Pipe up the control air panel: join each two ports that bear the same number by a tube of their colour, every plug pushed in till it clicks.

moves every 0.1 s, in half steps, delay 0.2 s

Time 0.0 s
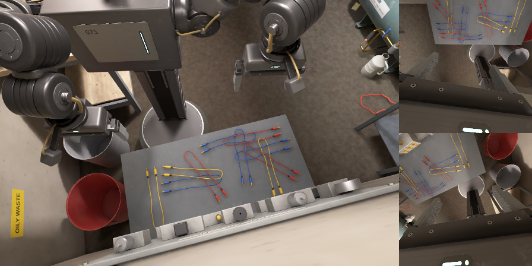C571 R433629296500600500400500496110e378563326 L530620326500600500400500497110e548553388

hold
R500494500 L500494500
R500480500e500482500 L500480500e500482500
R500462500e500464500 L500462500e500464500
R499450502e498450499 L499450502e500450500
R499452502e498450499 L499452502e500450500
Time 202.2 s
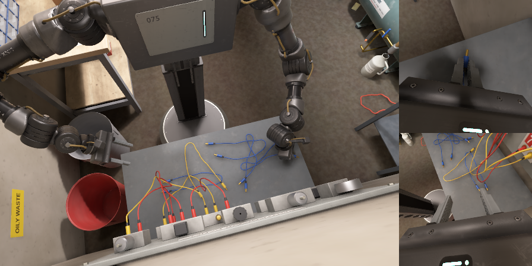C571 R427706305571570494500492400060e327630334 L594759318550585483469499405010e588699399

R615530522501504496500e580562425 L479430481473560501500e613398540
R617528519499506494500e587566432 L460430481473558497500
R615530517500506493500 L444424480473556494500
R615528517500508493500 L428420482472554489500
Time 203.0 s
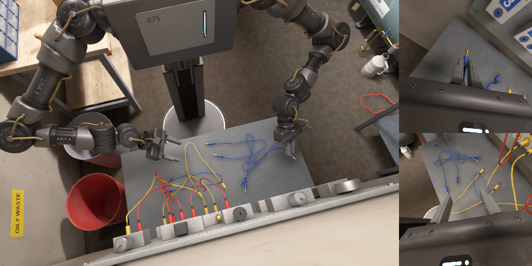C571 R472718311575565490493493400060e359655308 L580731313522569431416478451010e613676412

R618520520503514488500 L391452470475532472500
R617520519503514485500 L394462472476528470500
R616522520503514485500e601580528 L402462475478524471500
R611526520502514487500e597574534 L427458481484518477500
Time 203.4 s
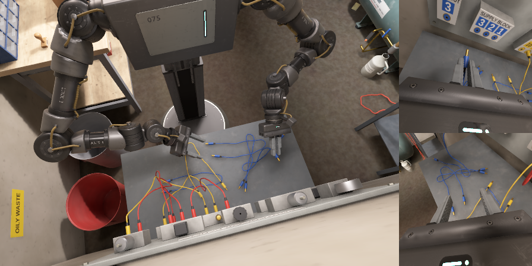C571 R495722315579560485485496401060e378670305 L561719308511553416403486479010e602688413

R602528519500514488500e592566538 L451458487488512485500
R581534515499512490500e572556540 L478470493
R557536508500508493500e551542535
R528526504501504496500e526524522
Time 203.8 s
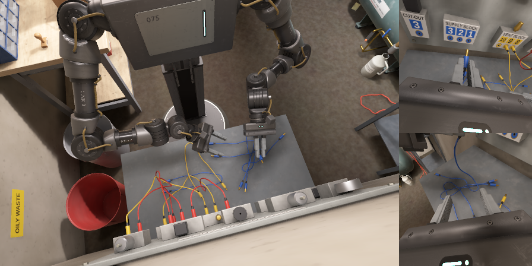C571 R516726319582553479476499403060e397684311 L546711304506542409400499492010e587700411

hold
R498502499 L496500499
hold
hold
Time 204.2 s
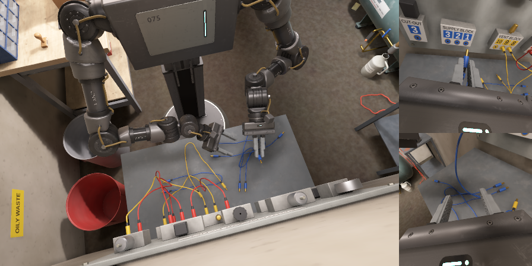C571 R524731320583550476472500404060e405690315 L545709304506541409400499493010e585701411

hold
R525508502
R552516500
R576522497
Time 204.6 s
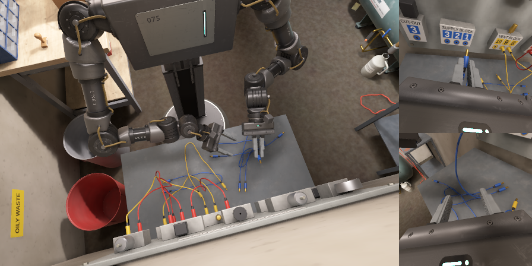C571 R524731320583550476472500404060e404690315 L545709304506541409400499493010e585701411

R582524491500500500480 L503500499
R574520489e574500510
R560516489500500500460e561496506
R534508491500500500466
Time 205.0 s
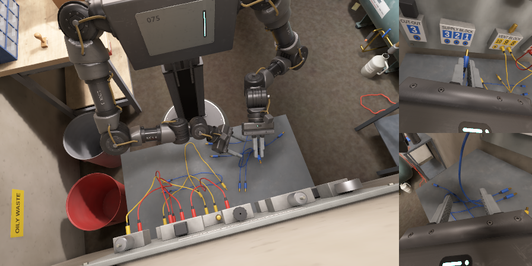C571 R534735319583550476472500404060e416692317 L545709304506541409400500493010e585701411

hold
hold
R497502501 L499496502498504499500
R498510499 L498480506491522499500
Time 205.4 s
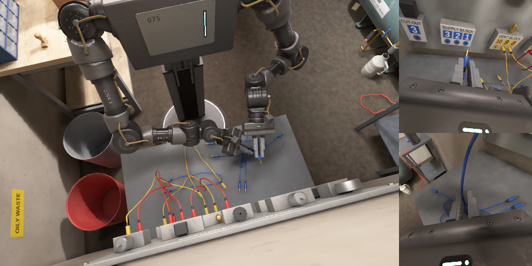C571 R545737317583550476472500404010e424691318 L545709304506541409400499493010e585701411

R500520500 L500462512483544501500
R502526501 L502444518479560503500
R502530501 L504432524478566505500
R500530500 L501418524478568507500
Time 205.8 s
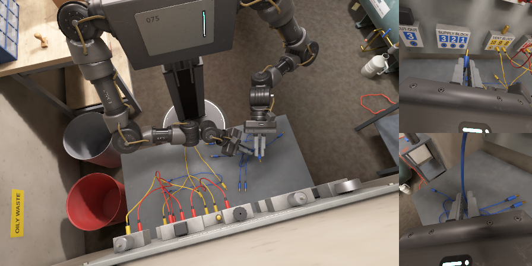C571 R544739317583550476472500404010e424692319 L544706304495535407400500505010e597692411

R497526501 L499410523479568510500
R497522501 L500400519481568511500
R497518501 L504394517481566514500
R500510500 L505386515483564515500
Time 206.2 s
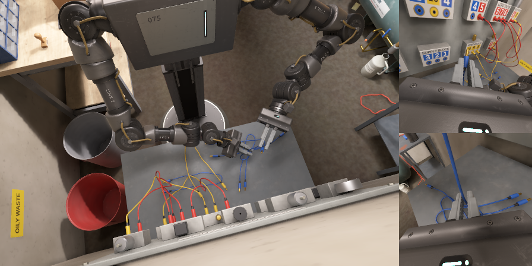C571 R545744317583550476472500404010e425693321 L545691309455521413411500546010e620664412

L505378515485562516500e520438480
L500374514491542511500
R500500500500500500514 L496372514496520507500
R497504501 L492372516
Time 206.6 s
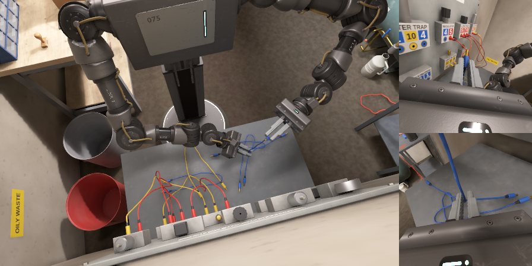C571 R545747317583550476472500404010e426694322 L546671312422507437437500578010e627648411

L491374518
L492384519
L494398517
L495412516
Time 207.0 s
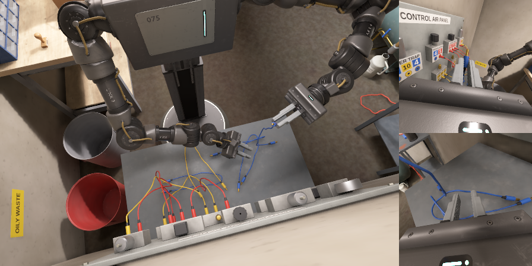C571 R544747317583550476472500404024e426694323 L545647314417504444444500583010e629637412

L493418515
L495424511
L497426505
L499428502
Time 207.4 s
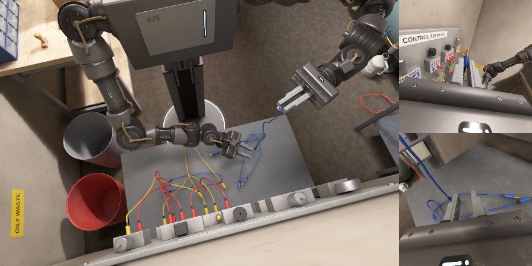C571 R545747317583550476472500404024e426694323 L544631317417504444444499583010e630630414

L498426499
L498426499
L498426499
L500428500
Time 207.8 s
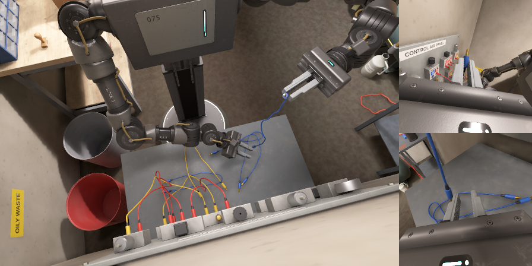C571 R545747317583550476472500404024e426694323 L544615318417503444444500583010e631627413

R499498502500500500482 L500432500
L500436500e501484472
R500500500 L500438500e500484474
L500438500e500484471
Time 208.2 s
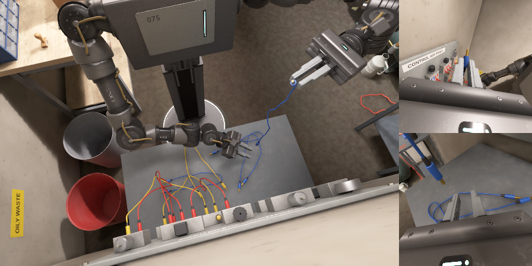C571 R544747317583550476472500404024e426694323 L544601318417504444444500583010e631626408

L500442500e500484471
L497442501
R497500501500500500540 L500444500
R487494506500500500540 L497460501
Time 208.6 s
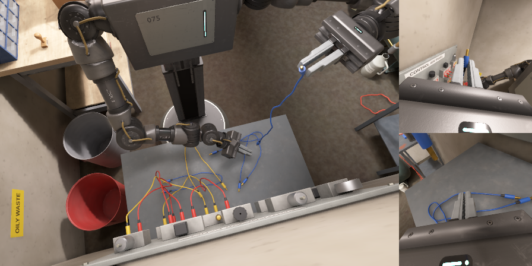C571 R545747317583550476472500404003e426694323 L544590318417503444444500583010e631623402

R471486508500500500540
R445474515500500500540e447494482
R425466520500500500527e426492478
R409458527e410492480
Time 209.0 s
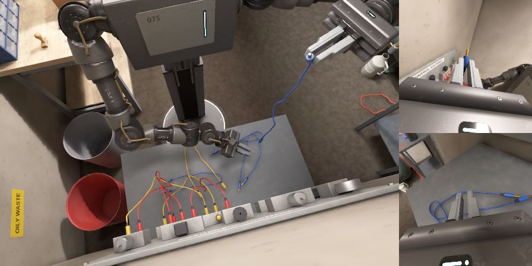C571 R543746318583550476472500404011e423694322 L544582318417504444444500583010e630620398

R403456528e406494487
R408458524e412490493
R419464521e423490498
R450476515
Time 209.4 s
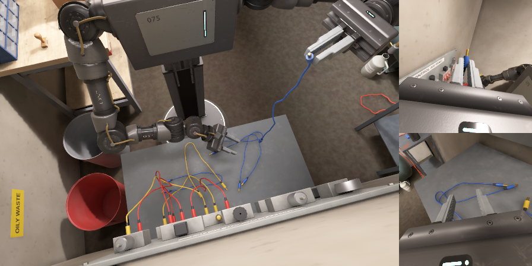C571 R527738322583550476472500404045e408693319 L543582318417503444444500583010e630620398

R478490507 L502500501
hold
hold
hold
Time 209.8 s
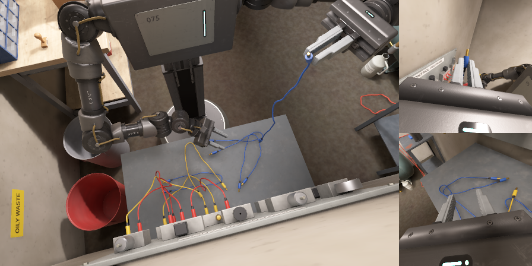C571 R515733326583550476472500404045e397691318 L543582318417503444444500583010e630620398

hold
R474486507506500499500 L468506501504506493500
R447472511512500500500 L437516502510510485500
R418462509518502505500 L406524501514514478500
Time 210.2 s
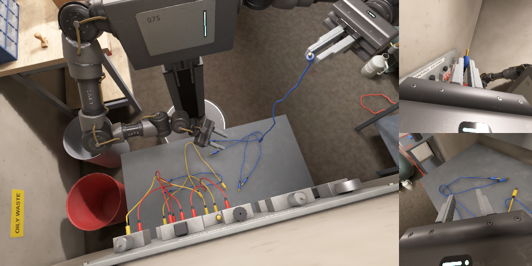C571 R516733325583550476472500404045e397691318 L544582318417503444444500583010e630620398

R402462501522506510500e421444468 L388528499516516475500
R390468493525508521500e427418448 L377530501517516473500
R386474485525510531500e447388427 L378530504517512470500
R383480479527510539500e472360410 L385530504515508469500
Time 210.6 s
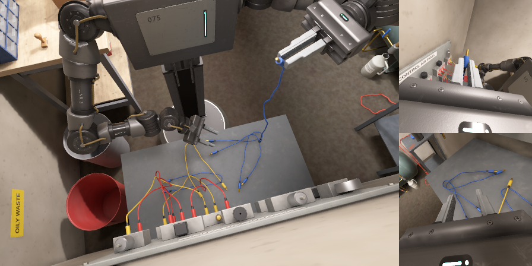C571 R503727327581554480470509405045e384685316 L529586319414517452451499587010e627615382

R380484472528512545500e497336402 L387530505515504469500
R377488465531512548500e516326410 L385532504516502472500
R376490463531512551500e525332428 L384532503513498473500
R381494463533514552500e525350447 L386538502511496476500
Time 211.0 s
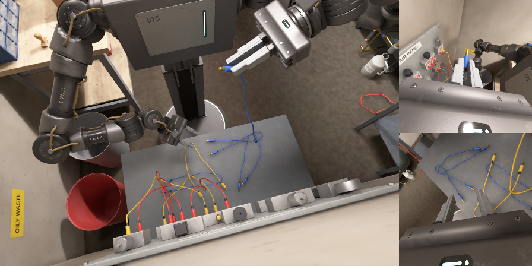C571 R481723324566573486461518410045e377662301 L506592320417539461457499590010e614601359

R390494467533514555500 L386542507509496479500
R409496472535516556500 L390546507507496485500
R429496480536516554500 L392550509505496489500
R452498486536518554500 L397554507504496493500
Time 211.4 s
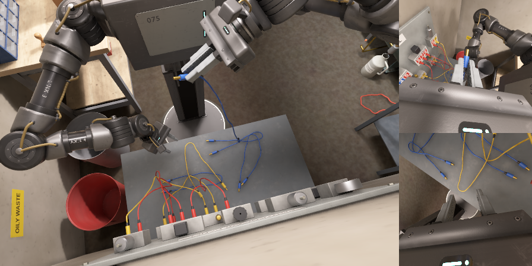C571 R459721318540592500448522418045e380634291 L484599320425555463455499589010e593585343

R469500492534516551500 L397556507503498495500
R484500495522512536500 L399550508502498497500e387484460
L401540510499498497500e388480470
L420510510
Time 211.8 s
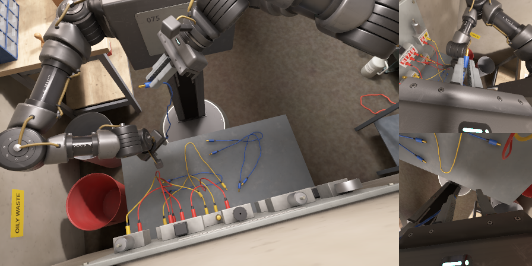C571 R448721315508598519432520429045e391623286 L464609322429560463453499588010e570579332

L441486510
L471480505500500500500
R504500501502500504500
R512502503512508518500
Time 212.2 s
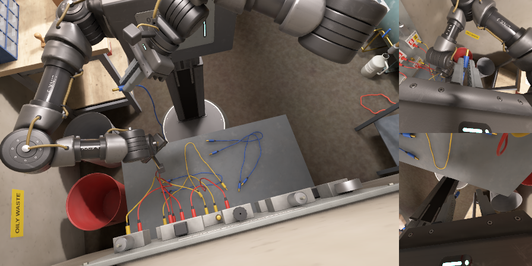C571 R447721315502597524429518432045e395622286 L447613323431562462452500588010e553574329

R520504506525516535500
R528506511533522545500
R538508515536524547500
R549508520539528547500
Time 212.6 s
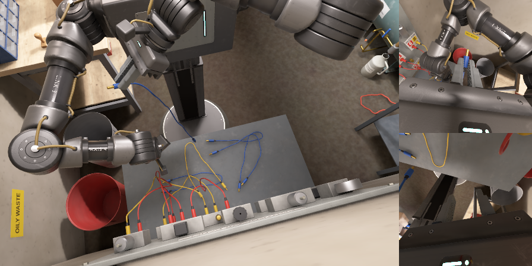C571 R449721316493595531424515437045e403623285 L447612324431561462452500588010e551574329

R559508524538528544500
R562506526531522532500e618540527
R557504525520514520500
R538500515511508509500
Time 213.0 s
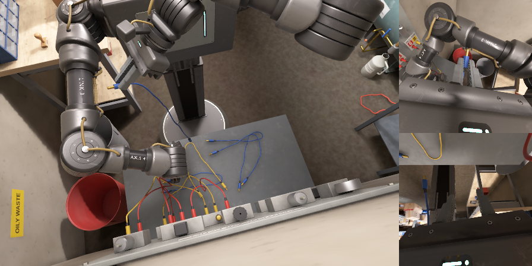C571 R457723319474578556411504454045e426630287 L447612324431562462452500588010e551574329

hold
hold
hold
hold
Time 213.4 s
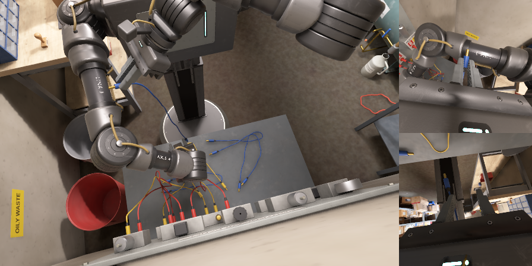C571 R465723322471570566408500460045e439634290 L447612324431561462452500588010e552574329

hold
hold
L502498504
L501498503
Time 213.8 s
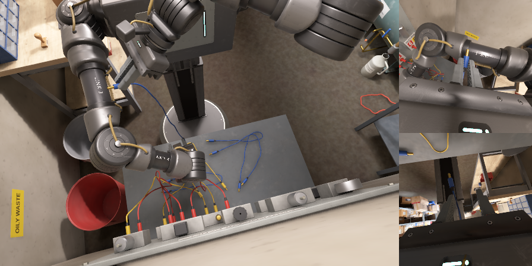C571 R465723322471570566408500460045e438634290 L446612324431562462452500588010e552574329

hold
hold
hold
hold
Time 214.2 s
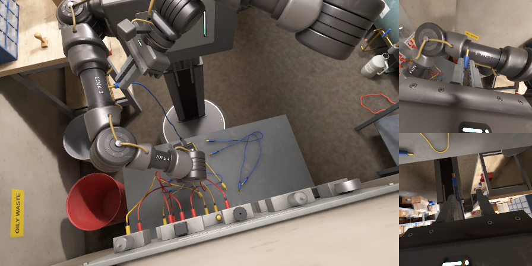C571 R465723322471570566408500460045e438634290 L447612324431561462452500588010e552573329

hold
hold
hold
hold
